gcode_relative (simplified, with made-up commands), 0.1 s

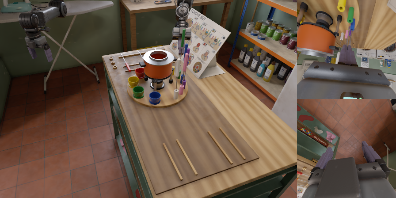R 554 -106 124, 0 0 -100, 0 -100 0, 94. L 373 642 189, 70 19 -69, -26 97 0, 2. Base. Camera 1387 778 735, -72 -22 -65, -30 95 0

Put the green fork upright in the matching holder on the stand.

T2 G91 G1 X0.3 Y-0.8 Z-3.9 A0.0 B0.0 C0.0 S0.5
